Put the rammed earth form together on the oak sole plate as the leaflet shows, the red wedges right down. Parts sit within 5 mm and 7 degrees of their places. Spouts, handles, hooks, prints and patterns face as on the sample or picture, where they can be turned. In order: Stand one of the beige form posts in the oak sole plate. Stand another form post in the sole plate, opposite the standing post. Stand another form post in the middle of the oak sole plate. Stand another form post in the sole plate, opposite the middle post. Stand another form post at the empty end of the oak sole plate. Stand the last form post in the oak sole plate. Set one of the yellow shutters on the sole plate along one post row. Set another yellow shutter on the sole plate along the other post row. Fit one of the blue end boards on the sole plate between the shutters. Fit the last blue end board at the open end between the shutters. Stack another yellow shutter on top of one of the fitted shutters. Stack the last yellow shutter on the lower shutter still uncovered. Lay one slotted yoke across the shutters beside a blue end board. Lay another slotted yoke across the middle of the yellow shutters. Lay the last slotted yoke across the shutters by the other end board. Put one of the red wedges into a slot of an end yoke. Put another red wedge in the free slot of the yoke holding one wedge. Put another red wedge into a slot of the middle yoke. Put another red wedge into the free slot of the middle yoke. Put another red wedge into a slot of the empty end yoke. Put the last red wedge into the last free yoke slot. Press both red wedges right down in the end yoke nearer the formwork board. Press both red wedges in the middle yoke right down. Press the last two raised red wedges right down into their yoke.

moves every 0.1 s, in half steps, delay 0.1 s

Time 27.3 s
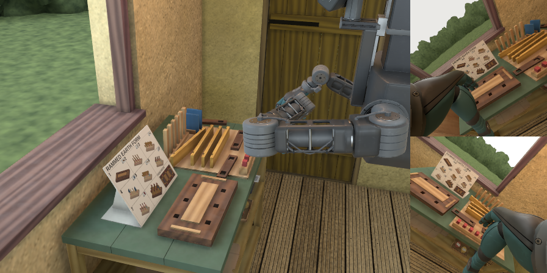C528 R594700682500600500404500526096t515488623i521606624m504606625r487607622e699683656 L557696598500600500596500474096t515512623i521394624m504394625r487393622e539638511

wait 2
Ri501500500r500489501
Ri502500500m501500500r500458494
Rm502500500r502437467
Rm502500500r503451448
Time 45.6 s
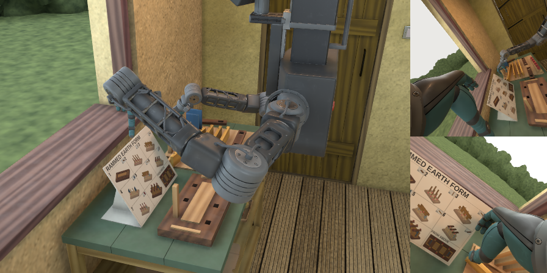C528 R458720679500600499403500526049t515515624i524578625m506579625r490540566e570687689 L445633525493597525524526406096t515512623i521394624m504394625r487393622e519625442

R488506607
R488508607
R490512601
R489512591
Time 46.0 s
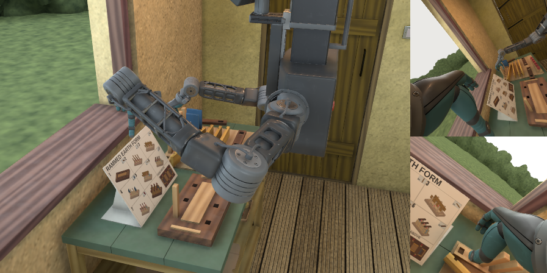C528 R455721702500600499403501525049t515515624i524578625m506579625r490540566e568682693 L445633525493597525524526406096t515512623i521394624m504394625r487393622e519625442

R492514571
R496514547
R498512525
R499508509
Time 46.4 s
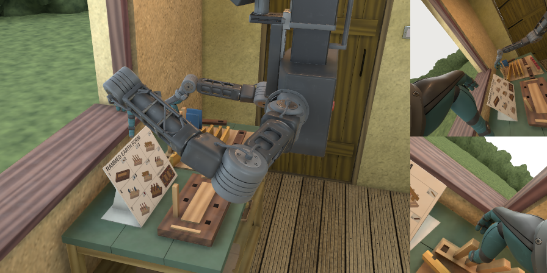C528 R453724715500600499403501525049t515515624i524578625m506579625r490540566e566680694 L445633525493597525524526406096t515512623i521394624m504394625r487393622e519625442

R499502502
hold
hold
hold
R500520500t500505500i500495500m500495500
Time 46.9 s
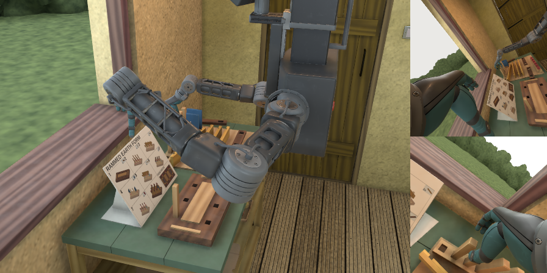C528 R453724716500600499403500525049t515515624i524578625m506579625r490540566e566680694 L445633525493597525524526406096t515512623i521394624m504394625r487393622e519625442

R501538498502498501500
R500544496t500505500i500495500m500495500
R499536497t500504500i500496500m500495500
R499520502t500504500i500496500m500495500
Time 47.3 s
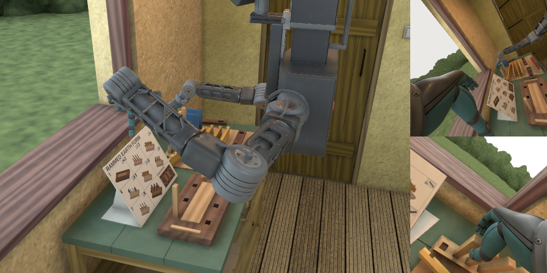C528 R453732716500600500403500524038t515520624i524573625m506573625r490540566e565682692 L445633525493597525524526406096t515512623i521394624m504394625r487393622e519625442

Rt500504500i500496500m500495500
R500500500t500504500i500496500m500495500
Rt500504500i500496500m500495500
Rt500505500i500496500m500495500
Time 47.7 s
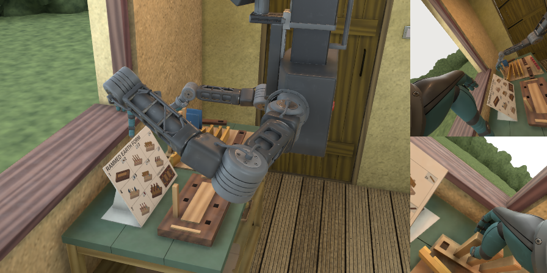C528 R453733716500600500403500524027t515525624i524568625m506566625r490540566e565682692 L445633525493597525524526406096t515512623i521394624m504394625r487393622e519625442

Rt500505500i500496500m500495500
Rt500505500i500496500m500495500
Rt500505500i500496500m500495500
Rt499500500i500496500m500500499
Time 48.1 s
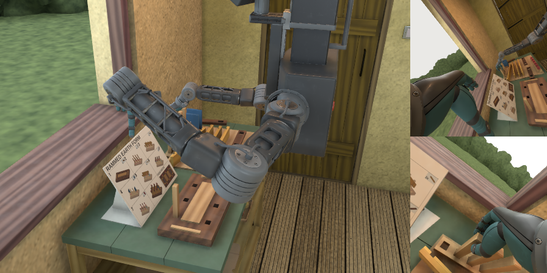C528 R453733716500600500403500524017t515529625i524563625m506561626r490540566e565682692 L445633525493597525524526406096t515512623i521394624m504394625r487393622e519625442

Rt500502499i499500500m500499499
R502490501t501511497i499497499m500495498r500500499
R500472500t502520494i499493498m499490497r500500497
R499456502t502525491i499489496m499488495
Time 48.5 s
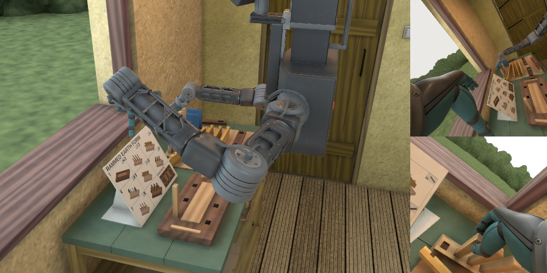C528 R453731716500600500403500524015t515531624i524562625m506560625r490540565e566682693 L445633525493597525524526406096t515512623i521394624m504394625r487393622e519625442

R497448501t502523492r500500497
R500454500t502523492m500488495r500500497
R500464500
R500478500r500500497
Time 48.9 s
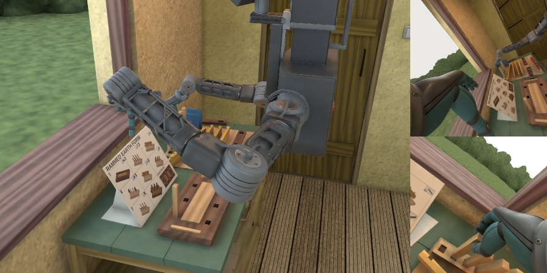C528 R453722716500600500403500524014t515531624i524561625m507560625r490540561e566680695 L445633525493597525524526406096t515512623i521394624m504394625r487393622e519625442

R500488500
Rr500501497
R500500500
hold
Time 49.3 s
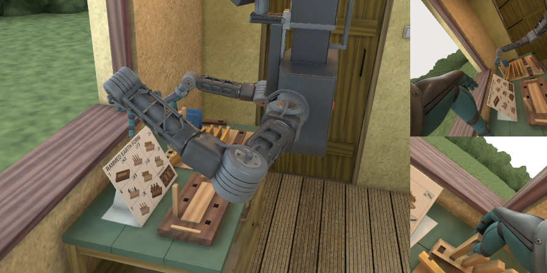C528 R453720716500600500403500524014t515531624i524561625m507560626r490541557e566679695 L445633525493597525524526406096t515512623i521394624m504394625r487393622e519625442

R498500499r500501499e504488512
Re507470526
R499498502499500502500e509458534
R499498502r500501499e509454534
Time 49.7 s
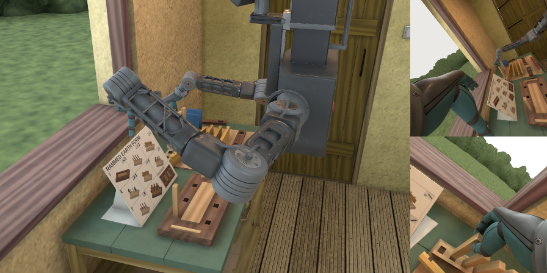C528 R453720716499600500403500524014t515531624i524561625m507560626r490542557e567674699 L445633525493597525524526406096t515512623i521394624m504394625r487393622e519625442

Re505454532
Re503454528
Re501454524
R500498500e500456522
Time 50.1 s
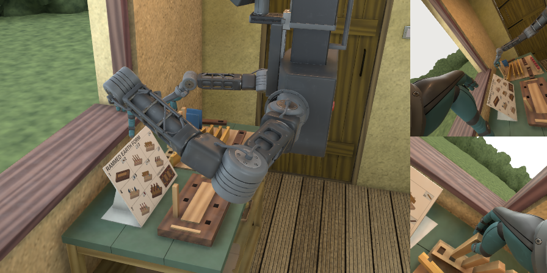C528 R453720716499600499403500524014t515531624i524561625m507560626r490543556e567664705 L445633525493597525524526406096t515512623i521394624m504394625r487393622e519625442

Re497458519
Re496460517
Re496460514
Re492462512
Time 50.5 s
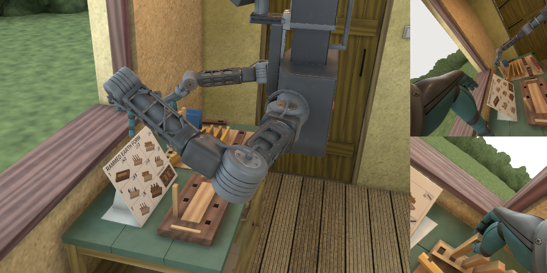C528 R453720716499600499403500524014t515531624i524561625m507560626r490543556e567656709 L445633525493597525524526406096t515512623i521394624m504394625r487393622e519625442

Re491462511
Re492464509
R498498499e493462507
Re487464506
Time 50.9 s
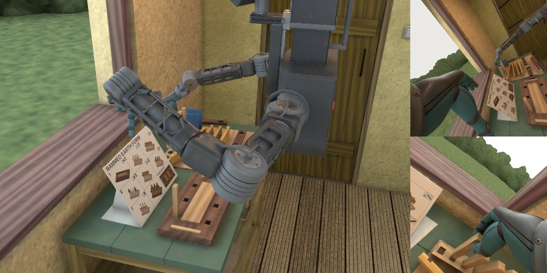C528 R453720716500600499403500524014t515531624i524561625m507560626r490543556e565648711 L445633525493597525524526406096t515512623i521394624m504394625r487393622e519625442

Rt503523492m498487494e488468504
R500500500e486468503
Re489466502
R498500499e490466501
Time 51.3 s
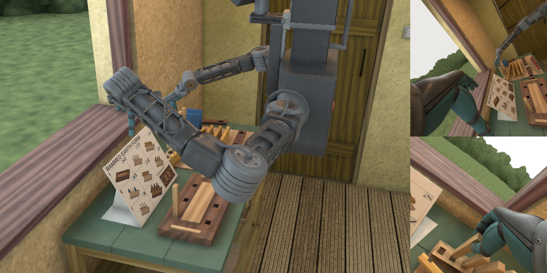C528 R453720716500600499403500524014t516531624i524561625m506560625r490543556e563641712 L445633525493597525524526406096t515512623i521394624m504394625r487393622e519625442

R499500497e488466500
Re487464499
hold
hold
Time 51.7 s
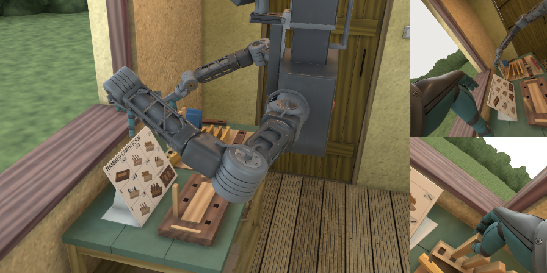C528 R453720716500600499403500524014t516531624i524561625m506560625r490543556e560634711 L445633525493597525524526406096t515512623i521394624m504394625r487393622e519625442

hold
R505480482
R512462460
R523458431
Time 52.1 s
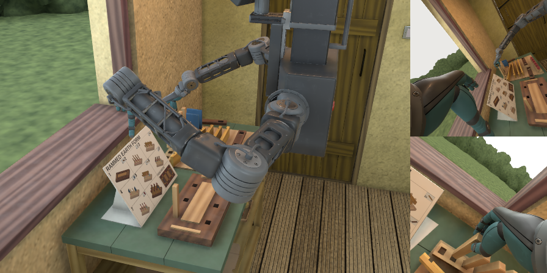C528 R454716712500600499403500524014t516531624i524561625m506560625r490543556e562633712 L445633525493597525524526406096t515512623i521394624m504394625r487393622e519625442

R531468411
R534476396
R535484394500502500500e514492504
R535490394e506496502
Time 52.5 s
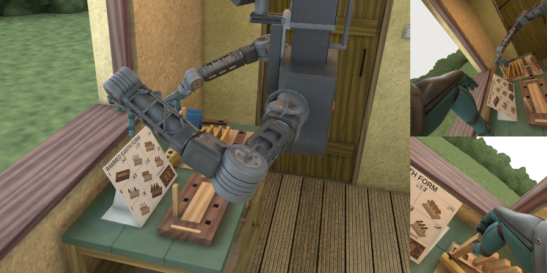C528 R461711694499600500403500524014t516531624i524561625m506560625r490543556e567631714 L445633525493597525524526406096t515512623i521394624m504394625r487393622e519625442

R535492394e494498498
R534496391498500499500
R533498393
R535502394498502499500
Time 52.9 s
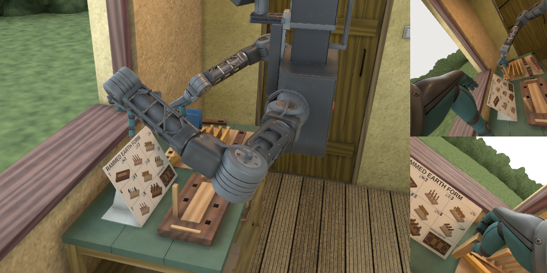C528 R469710672499600500403499525014t516531624i524561625m506560625r490543556e565632713 L445633525493597525524526406096t515512623i521394624m504394625r487393622e519625442

R536504392
R536504392e453506484
R535504394
R535506394
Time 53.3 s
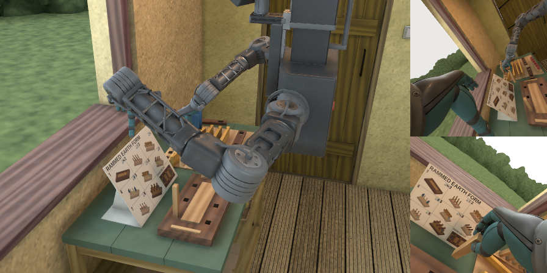C528 R477710649499600499404500526014t516531624i524561625m506560625r490543556e556634710 L445633525493597525524526406096t515512623i521394624m504394625r487393622e519625442

R536510392498502499500t501523492m500488495
R536510392e429524459
R535510394e424524448
R535512394e422526440
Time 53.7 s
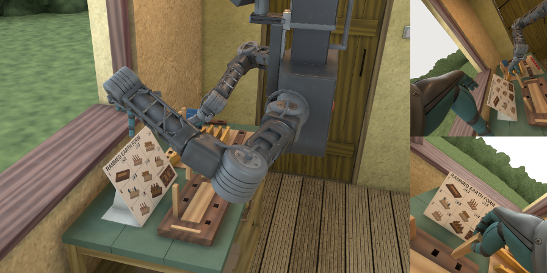C528 R485712627499600499404500527014t516531624i524561625m507560626r490543556e541639701 L445633525493597525524526406096t515512623i521394624m504394625r487393622e519625442

R536514392
R535514394500502500500
R535516394e432544413
R535518394e438542408
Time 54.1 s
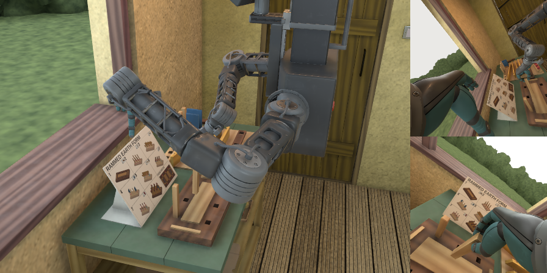C528 R493715605499600499404500528014t516531624i524561625m507560626r490543556e526648685 L445633525493597525524526406096t515512623i521394624m504394625r487393622e519625442

R536520397e449544403
R532522406e462542408
R529524419498500499500e474538419
R521522442e484528440
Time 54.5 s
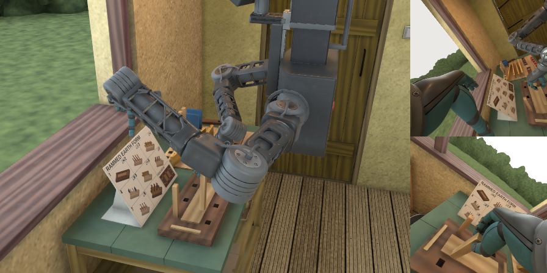C528 R501720582499600499404500528014t516531624i524561625m507560626r490543556e518656666 L445633525493597525524526406096t515512623i521394624m504394625r487393622e519625442

R513518465
R505510484
hold
hold
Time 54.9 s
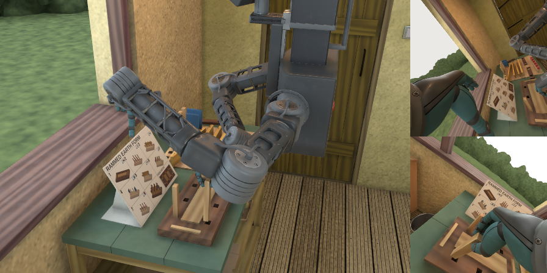C528 R503722577500600499404500528014t516531624i524561625m507560626r490543556e517659660 L445633525493597525524526406096t515512623i521394624m504394625r487393622e519625442

hold
hold
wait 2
R501502503508496498500
R501506506512490496500
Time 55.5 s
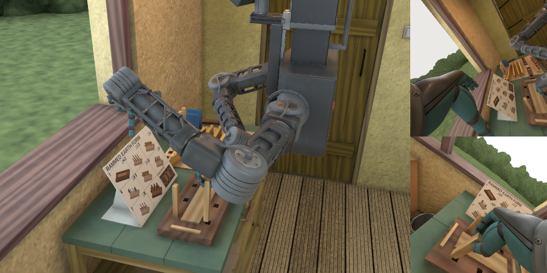C528 R503723578500600502403500526014t516531624i524561625m507560626r490543556e516659660 L445633525493597525524526406096t515512623i521394624m504394625r487393622e519625442

R501504503509492497500
hold
hold
R500500500t502523492m498487494
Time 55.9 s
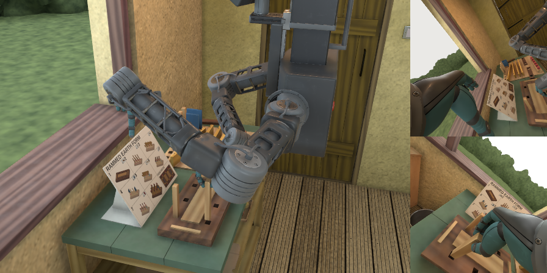C528 R503723578501600505403500524014t516531624i524561625m507560626r490543556e516658659 L445633525493597525524526406096t515512623i521394624m504394625r487393622e519625442

hold
hold
hold
R502512501500498500500
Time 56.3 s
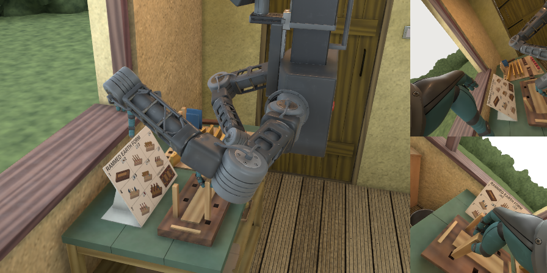C528 R503723578501600505403500524014t516531624i524561625m505559626r490543556e516658659 L445633525493597525524526406096t515512623i521394624m504394625r487393622e519625442

R503524499
R501526498500498500500
R500524500
R499526502e500504496
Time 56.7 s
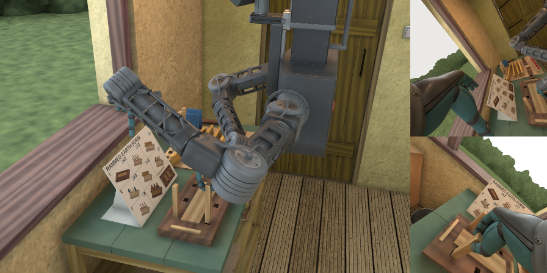C528 R503729578501600505403500522014t516531624i524561625m505559626r490543556e517660659 L445633525493597525524526406096t515512623i521394624m504394625r487393622e519625442

R500532500
R500530500
R500526500
R500516500
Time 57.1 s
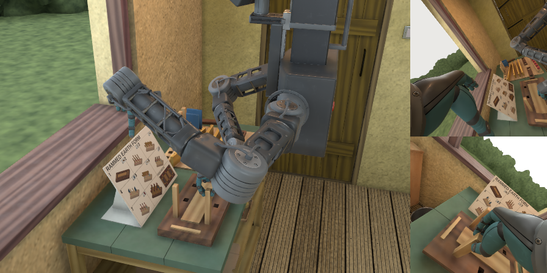C528 R503734578501600505403500522014t516531624i524561625m505559626r490543556e517662658 L445633525493597525524526406096t515512623i521394624m504394625r487393622e519625442

hold
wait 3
Rt500512497i499495499m500494497
Rt500501500i500499500m500499500
Rt500498500i500502500m500502500
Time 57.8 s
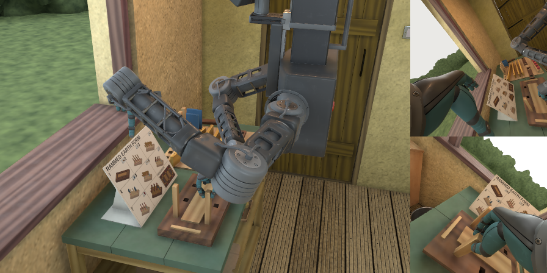C528 R503735578501600505403500522016t515530625i524561625m505560626r490543556e517663658 L445633525493597525524526406096t515512623i521394624m504394625r487393622e519625442

Rt500496500i500504500m500504500
Rt500491500i500511500m500513500r500499502
Rt500485499i500516500m500518499r500499505
R500500500t500489499i500512500m501513499r500499505
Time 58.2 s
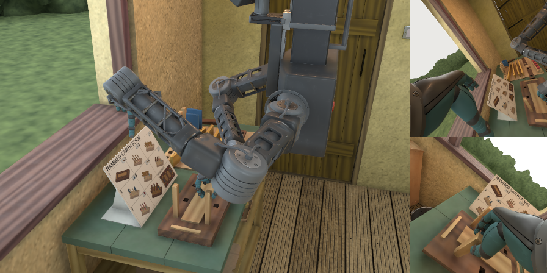C528 R503735578501600505403500522043t515518624i524575625m505576625r490542559e517663658 L445633525493597525524526406096t515512623i521394624m504394625r487393622e519625442

Rr500499506
Rt500499500r500499505
Rr500499504
R500486500
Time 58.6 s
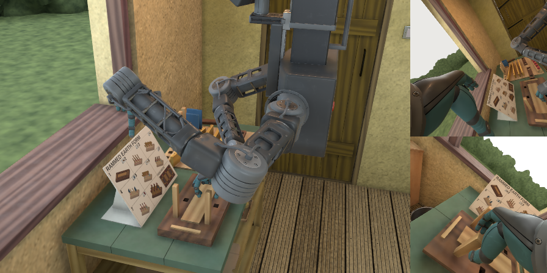C528 R503735578501600505403500522049t515515624i524578625m506579625r490541565e517663658 L445633525493597525524526406096t515512623i521394624m504394625r487393622e519625442

R500464500
R497442508e492470512
R495426518e492460523
R488420537e499454542
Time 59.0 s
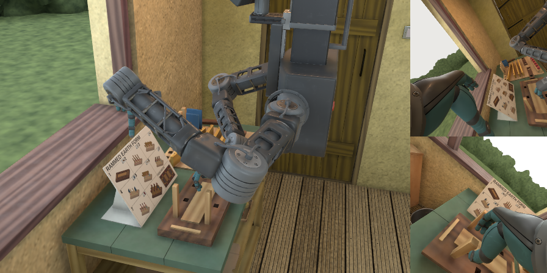C528 R502722581501600505402500522049t515515624i524578625m506579625r490540566e516657661 L445633525493597525524526406096t515512623i521394624m504394625r487393622e519625442

R484424558e510450566
R479430577e523446582
R474438588e537446590
R474446592e549448594
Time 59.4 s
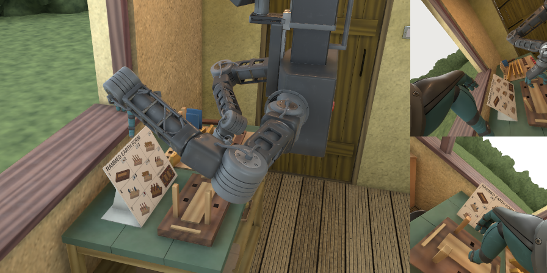C528 R498709595501600505403500522049t515515624i524578625m506579625r490540566e520646678 L445633525493596525524526407096t515512623i521394624m504394625r487393622e519625442

R471452596499502502500e561452594
R473458597e570456591
R472460599e577460580
R473464601500500500500e585464574
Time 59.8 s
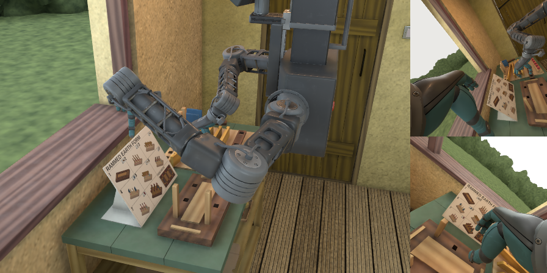C528 R491698617501600504403500523049t515515624i524578625m506579625r490540566e535637696 L445633525493596525524526407096t515512623i521394624m504394625r487393622e519625442

R470466602e590468567
R472468603e588470555
R472470603
R472472603497502501500
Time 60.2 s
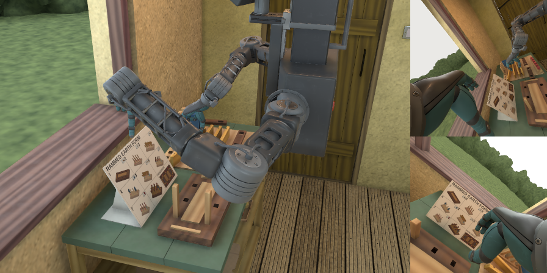C528 R485692639501600503403500523049t515515624i524578625m506579625r490540566e554630709 L445633525493596525524526407096t515512623i521394624m504394625r487393622e519625442

R472474603
R472476603
R472478603
R470478605
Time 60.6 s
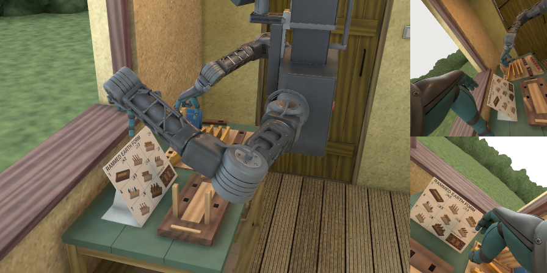C528 R478687661501600502403500524049t515515624i524578625m506579625r490540566e569629714 L445633525493597525524526406096t515512623i521394624m504394625r487393622e519625442

R470478605e545488508 Le502500501
R470480605499502502500
R470482605
R472484606
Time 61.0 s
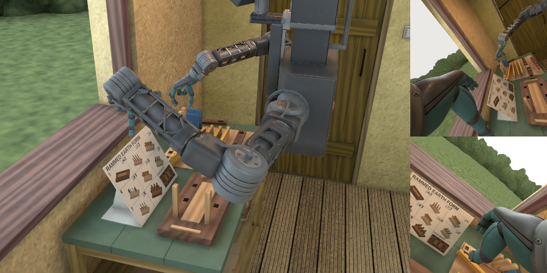C528 R472683680500600501403500524049t515515624i524578625m506579625r490540566e578627716 L445633525493597525524526407096t515512623i521394624m504394625r487393622e519625442

R470484605500500500500
R470486605
R472488603
R470488605499502502500
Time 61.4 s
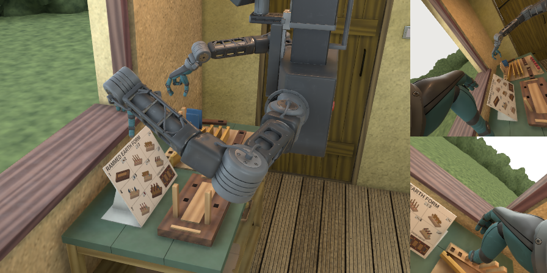C528 R466680702501600501403500524049t515515624i524578625m506579625r490540566e578627716 L445633525493597525524526406096t515512623i521394624m504394625r487393622e519625442

R472492606e483494496
R474494600e476490496
R476496589e473498497
R480502571500500500500e474502495
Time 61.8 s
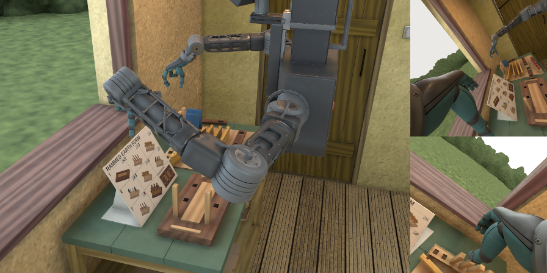C528 R459679725500600500403500525049t515515624i524578625m506579625r490540566e574626715 L445633525493597525524526406096t515512623i521394624m504394625r487393622e519625442

R486508548
R492506528
hold
hold
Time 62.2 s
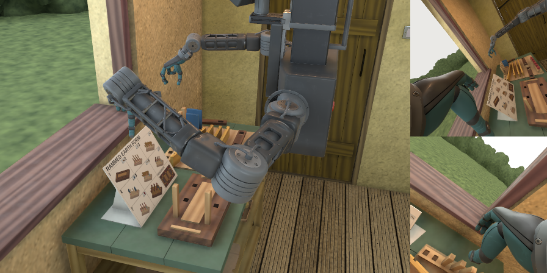C528 R457680730500600500403500525049t515515624i524578625m506579625r490540566e571627715 L445633525493597525524526406096t515512623i521394624m504394625r487393622e519625442

hold
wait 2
R500506500 L500508500
R500518500e500520500 L500520500e500520500
R500534500e500536500 L500532500e499536502
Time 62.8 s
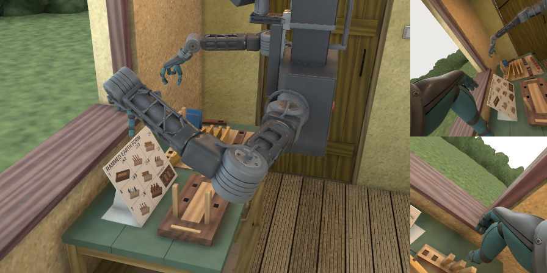C528 R457680730500600500403500525049t515515624i524578625m506579625r490540566e571628715 L445634525493597525524526406096t515512623i521394624m504394625r487393622e519626442

R500546500e500548500 L500544500e499548502
R500552500e500548500 L500552500e501548498
R500556500e500548500 L500556500e504548498
R500552500e500546500 L500550500e503544499
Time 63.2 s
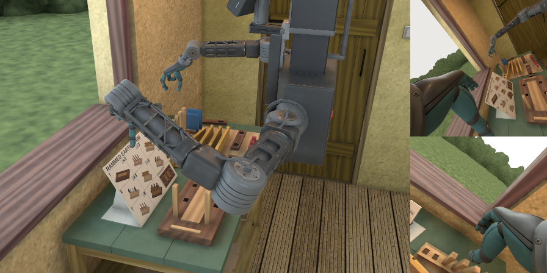C528 R457692730500600500403500525049t515515624i524578625m506579625r490540566e571638715 L445645525493597525524526406096t515512623i521394624m504394625r487393622e519636442

R500546500e500544500 L500546500e501544498
R500542500e500544500 L500542500e500544500
R500540500e502544501 L500542500e500544500
R500540500e500542500 L500540500e500542500
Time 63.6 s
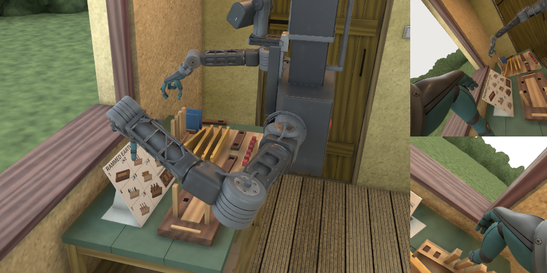C528 R457702730500600500403500525049t515515624i524578625m506579625r490540566e571648715 L445655525493597525524526406096t515512623i521394624m504394625r487393622e519646442

R500540500e500540500 L500542500e500542500
R500542500e500542500 L500542500e500542500
R500542500e500542500 L500542500e500542500
R500540500e500542500 L500540500e500542500
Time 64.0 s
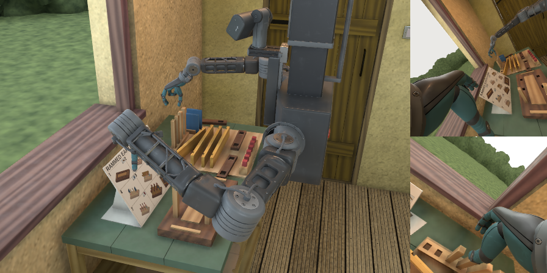C528 R457710730500600500403500525049t515515624i524578625m506579625r490540566e571657715 L445663525493597525524526406096t515512623i521394624m504394625r487393622e519655442

R500534500e500540500 L500534500e497542501
R500524500e502534501 L500524500e496536502
R500510500
hold
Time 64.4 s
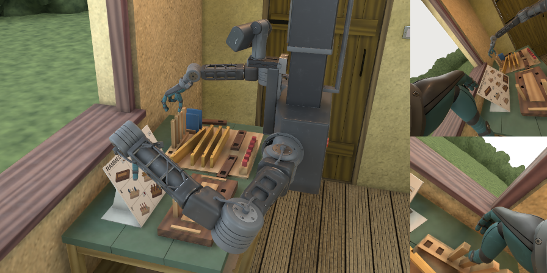C528 R457716730500600500403500525049t515515624i524578625m506579625r490540566e571663715 L445669525493597525524526406096t515512623i521394624m504394625r487393622e519662442

hold
hold
hold
R498522496
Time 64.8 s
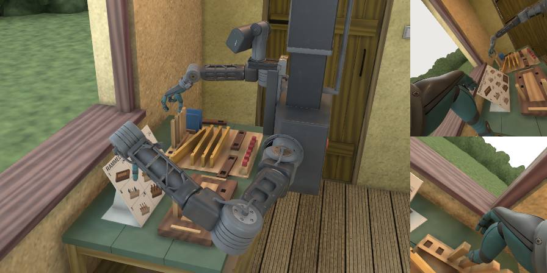C528 R457716730500600500403500525049t515515624i524578625m506579625r490540566e571663715 L445669525493597525524526406096t515512623i521394624m504394625r487393622e519661442

R495542492499498502500
R497544493
R499532497
R500518500
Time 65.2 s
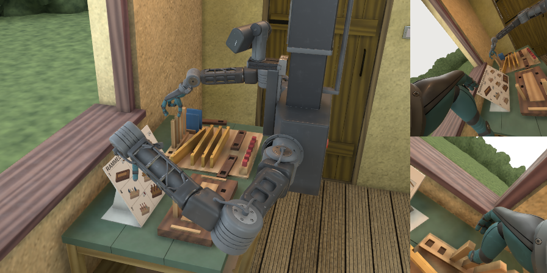C528 R457724729500600499403500524049t515515624i524578625m506579625r490540566e570665715 L445669525493597525524526406096t515512623i521394624m504394625r487393622e519661442

hold
hold
hold
hold
R502514501t500505500i500495500m500495500
